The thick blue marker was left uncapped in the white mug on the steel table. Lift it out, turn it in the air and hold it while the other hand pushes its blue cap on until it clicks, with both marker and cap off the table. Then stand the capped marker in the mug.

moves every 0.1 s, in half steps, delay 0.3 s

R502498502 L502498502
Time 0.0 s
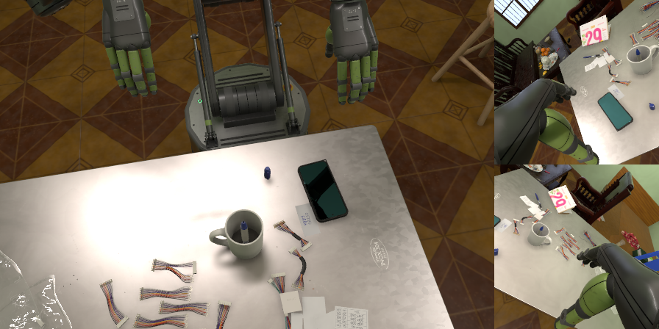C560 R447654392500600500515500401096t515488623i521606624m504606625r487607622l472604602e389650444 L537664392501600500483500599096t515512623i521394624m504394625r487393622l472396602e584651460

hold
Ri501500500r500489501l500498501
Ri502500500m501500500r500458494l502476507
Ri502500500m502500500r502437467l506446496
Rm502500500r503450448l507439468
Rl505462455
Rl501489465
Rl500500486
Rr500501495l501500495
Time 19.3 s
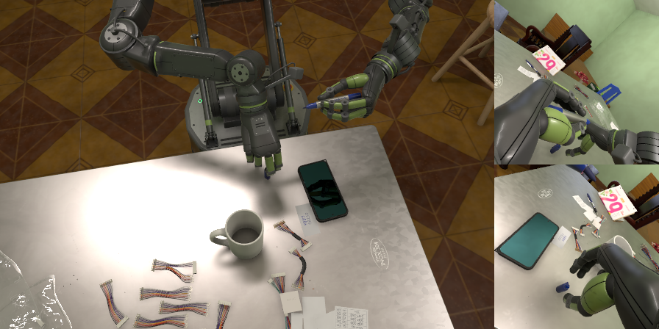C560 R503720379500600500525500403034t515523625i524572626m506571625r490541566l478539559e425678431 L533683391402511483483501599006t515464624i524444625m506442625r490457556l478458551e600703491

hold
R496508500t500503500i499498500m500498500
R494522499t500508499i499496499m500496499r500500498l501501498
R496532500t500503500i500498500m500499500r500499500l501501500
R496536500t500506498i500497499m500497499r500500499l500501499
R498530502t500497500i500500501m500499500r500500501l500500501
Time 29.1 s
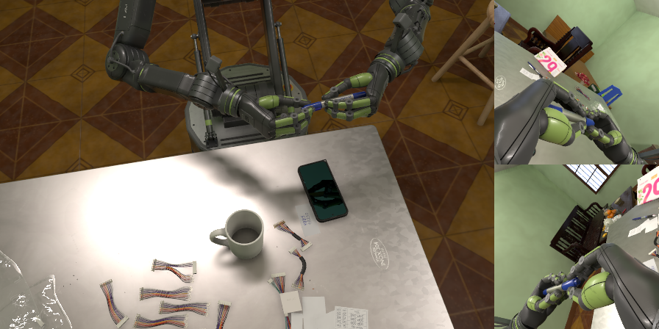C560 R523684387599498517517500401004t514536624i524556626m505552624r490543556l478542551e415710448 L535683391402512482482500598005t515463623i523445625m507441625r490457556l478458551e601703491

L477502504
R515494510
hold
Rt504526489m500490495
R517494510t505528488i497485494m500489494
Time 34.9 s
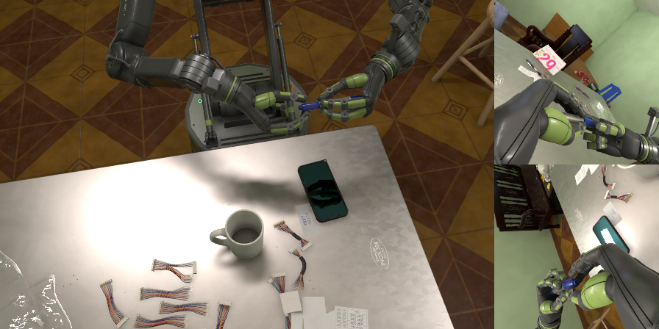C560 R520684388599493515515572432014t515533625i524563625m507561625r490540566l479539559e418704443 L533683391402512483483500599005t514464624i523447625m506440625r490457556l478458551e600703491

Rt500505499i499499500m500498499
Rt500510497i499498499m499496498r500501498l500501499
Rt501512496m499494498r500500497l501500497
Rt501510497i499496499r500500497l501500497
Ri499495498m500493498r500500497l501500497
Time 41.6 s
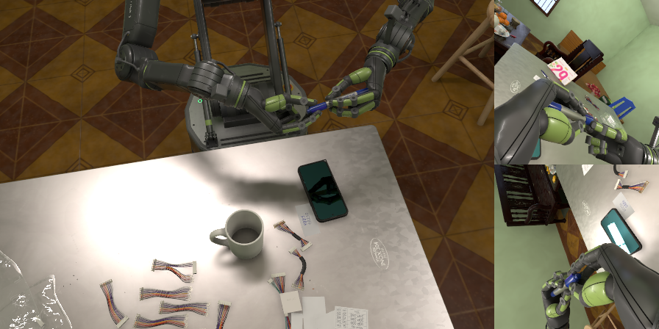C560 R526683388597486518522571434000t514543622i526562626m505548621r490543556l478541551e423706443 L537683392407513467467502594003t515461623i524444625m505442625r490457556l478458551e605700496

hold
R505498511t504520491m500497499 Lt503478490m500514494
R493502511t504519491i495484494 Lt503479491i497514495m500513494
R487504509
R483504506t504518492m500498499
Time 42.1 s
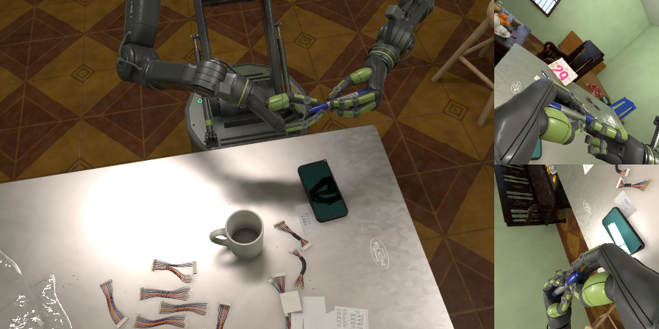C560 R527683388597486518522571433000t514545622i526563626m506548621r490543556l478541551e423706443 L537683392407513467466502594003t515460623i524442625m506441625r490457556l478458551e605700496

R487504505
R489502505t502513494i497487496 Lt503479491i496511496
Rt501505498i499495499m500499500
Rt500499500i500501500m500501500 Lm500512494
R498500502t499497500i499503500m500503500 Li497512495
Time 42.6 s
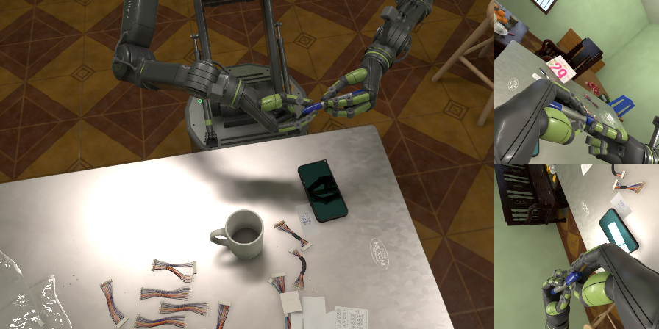C560 R523684389597486519523571434000t515545622i526564626m506548621r490543556l478541551e420707444 L535684392406513468468501595003t515461623i525444625m506442625r490457556l478458551e604701495

R498500502t499495500i499504499m500506500
Rt499482501i500512498m500517502r500498503l500499501
Rt499482502i498511499m501518504r500497504l501498505
Rt500486502i498503500m500515503r500500505l500499504
Rt500493501i498496500m500508502r500500503l500499503
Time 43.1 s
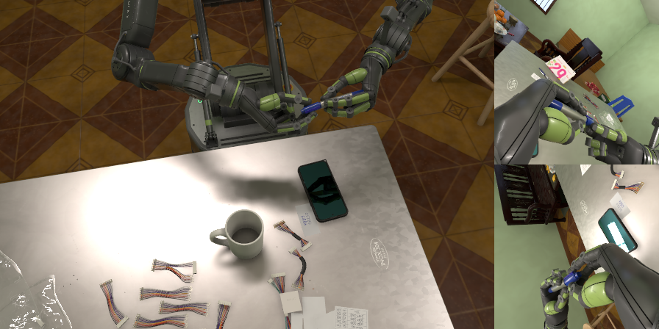C560 R523684389597486519523571434006t515540622i526569626m506553621r490543556l478541551e420707444 L535683392406513468468501595003t515461623i525443626m506441625r490457556l478458551e604701495

Rr500500502l500500502
Rm500502500r500500502
Rr500500502l501500502
Rr500500502
Rr500500502l500500502
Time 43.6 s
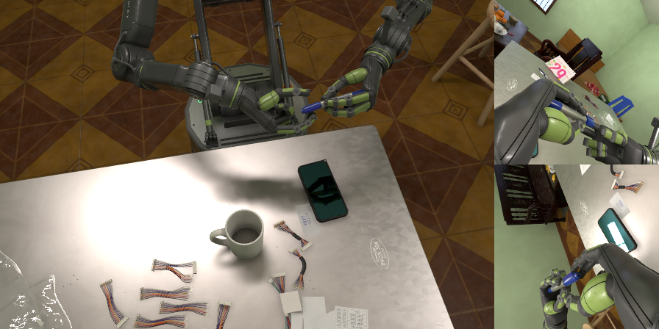C560 R523684389597486519523571434035t515522624i524573625m506572625r490541563l478540557e420707444 L535683392406513468468501595003t515461623i525443626m506441625r490457556l478458551e604701495

Rr500500502l500500502
hold
Rr500499501
Rt500494500i500505500m500506500r500499501 Lt504481492
R492498499t500491500i500508500m500508500 Lt504482493i497510496m500511495
R484500498 Lt504484493m500510495
R470502495 Lt503484494
R461502492 Lt502485494
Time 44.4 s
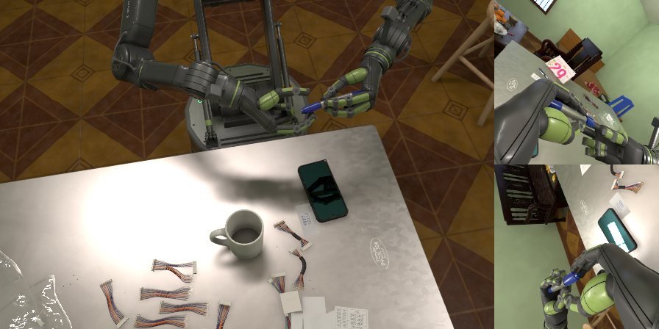C560 R523684389597486519523571434041t514519625i524575625m506575625r490540566l478539560e420707444 L535683392406513468468501595003t515461623i525443626m506442625r490457556l478458551e604701495

R457502489 Li496510496
R459502490 Lm499509496
R467502492
R478502496
Lt501487495i498510496m501508496
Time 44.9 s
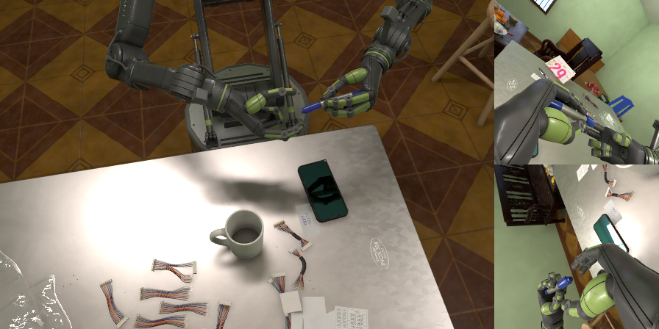C560 R514685387597486519523571434052t514513624i524580625m506580625r490540566l478539560e414707446 L535683392406513468468501595004t516461623i525442626m506442625r490457556l478458551e604701495

hold
hold
hold
hold
R500496502
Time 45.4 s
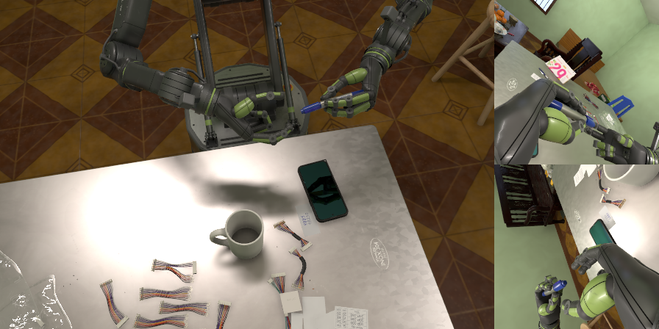C560 R510686386597486519523571434052t514513624i524580625m506580625r490540566l478539560e412707446 L535683392406513468468501595004t516461623i525443626m506442625r490457556l478458551e604701495

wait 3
Rt505502500i500504500m500501500
Rt530518498i500516499m500513502r500499505l501500501
Rt550540486i501537492m500538499r498509535l500500516
Rt548560469i502548481m499558487r494552553l493521540
Rt519567456i502542475m498555476r492596530l482563536
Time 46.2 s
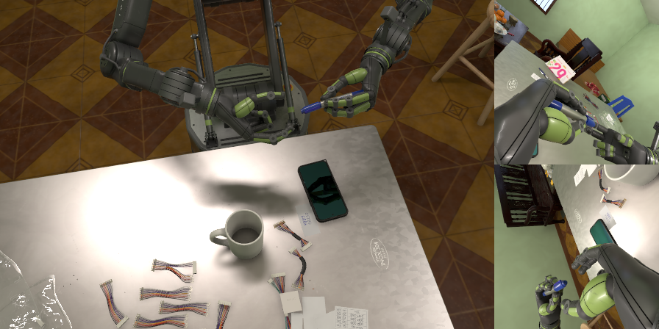C560 R510686386597486519523571434053t524517625i524586625m506583626r490540567l479539560e413707446 L535683392406513468468501595004t516461623i525443626m506442625r490457556l478458551e604701495

Rt488556461i501524481m498533479r494588500l481580507
Rt488529478i501511490r499549482l486556489
Rt488512492i500505495m500505495l497523486
Rt495503499r500509491l501506494
R502498502498502502500l501505495 Lt502484493i497511496m500510495
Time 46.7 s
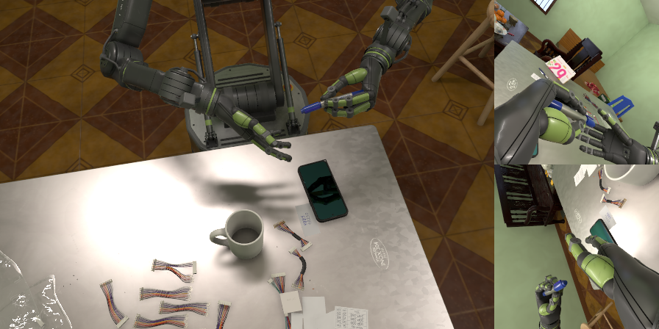C560 R510686386597486519523571434030t561601575i527641599m504651604r482636606l460614593e413707446 L535683392406513468468501595004t516461623i525443626m506442625r490457556l478458551e604701495

R510498501497506506500 Lt502483493
R522498498499510512500t499500500
R535498494498514520500t500499500 Li496511496m499511495
R545498491495518526500t499500500
R551496491493522527500
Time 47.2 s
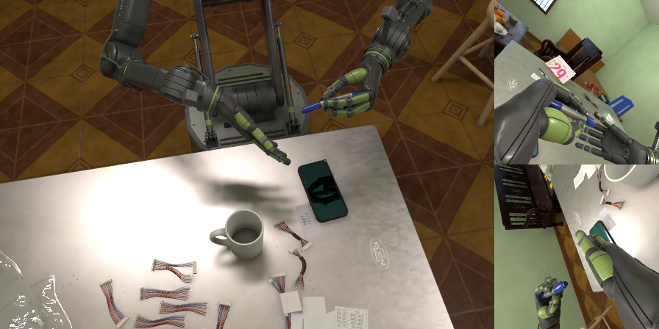C560 R513686385598491515517572432029t556604574i526643597m504653602r482645598l460623585e414706445 L535683392406513468468501595004t516461623i525443626m506442625r490457556l478458551e604701495

R553496494495522528500
R551496491495522528500
R547496493495520526500
R544496499496516520500t501500500
R538496502497510512500e539472488
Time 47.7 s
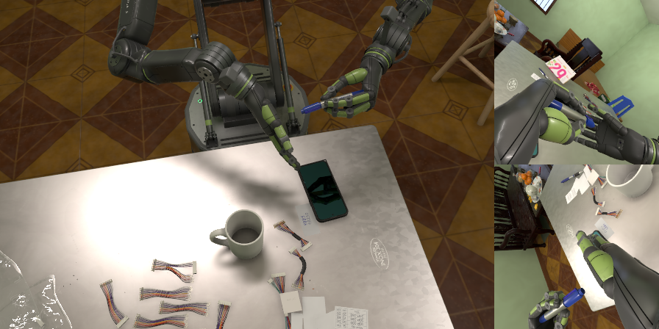C560 R526687381599516497486569429030t555604574i526643597m504653602r482645598l460623585e425696437 L535683392406513468468501595003t515461623i524443626m505442625r490457556l478458551e604701495

R530496505e525476491
R521496506e515486496
R515496508
R512496505
R510496505
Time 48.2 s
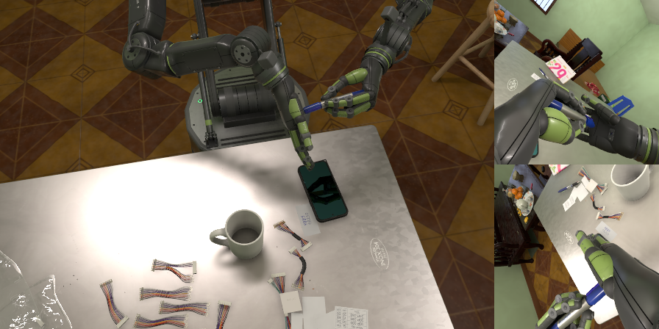C560 R536686381596525488474566429030t556604574i526643597m504653602r482645598l460623585e435689434 L535684392406513468468501595003t515461623i524443626m505442625r490457556l478458551e604701495

R508496505
R504498504
hold
R500498502
hold
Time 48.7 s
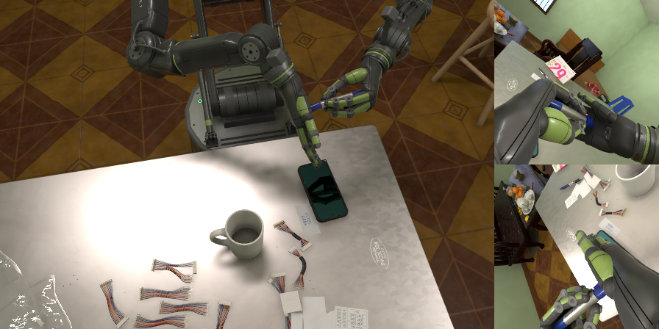C560 R539686381596525488474566429030t556604574i526643597m504653602r482645598l460623585e437689434 L535683392406513468468501595003t515461623i524443626m505442625r490457556l478458551e604701495

R500496502500502500500
hold
R500498504500500500500
hold
R500496502
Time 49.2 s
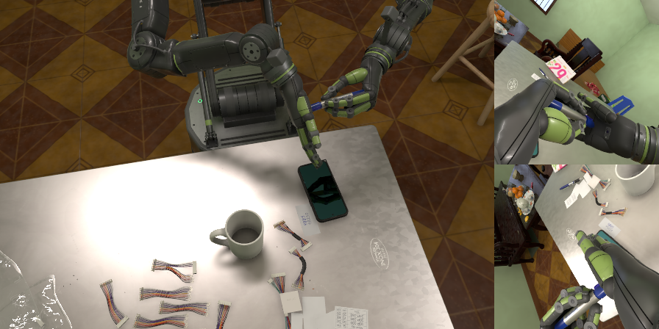C560 R539686381596525488473566430030t556604574i526643597m504653602r482645598l460623585e437689434 L535683392406513468468501595003t515461623i524443626m505442625r490457556l478458551e604701495

R502494502
R506492505
R508492505
R509494507e506488497
R511494507e505482494
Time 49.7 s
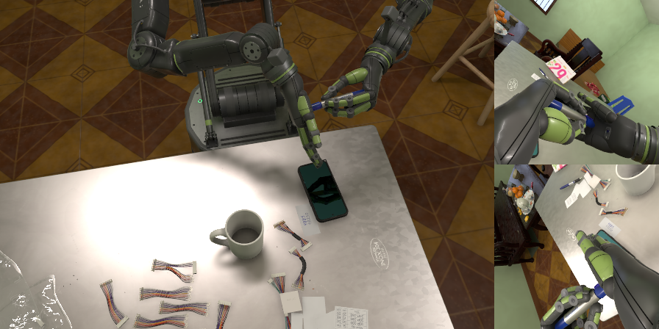C560 R540686381596526488474566430030t556604574i526643597m504653602r482645598l460623585e438688434 L535683392406513468468501595003t516461623i524443626m505443625r490457556l478458551e605701495

R511494507e505482494
Re506488497 Lt501483493m501509496
hold
hold
hold
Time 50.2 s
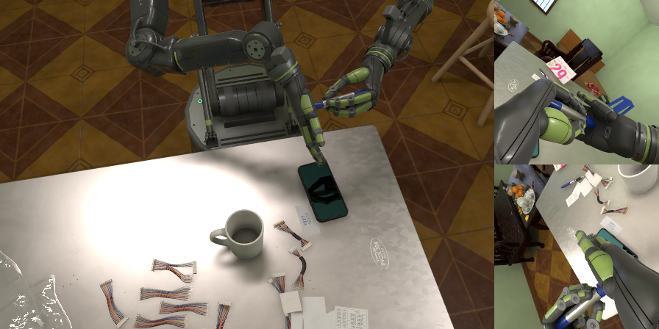C560 R541685382596525488474566429030t556604574i526643597m504653602r482645598l460623585e437685433 L536683392406513468468501595003t516461623i524443626m505443625r490457556l478458551e605701495

R510496505
R513496507
R519496510
R521494510
R523494513
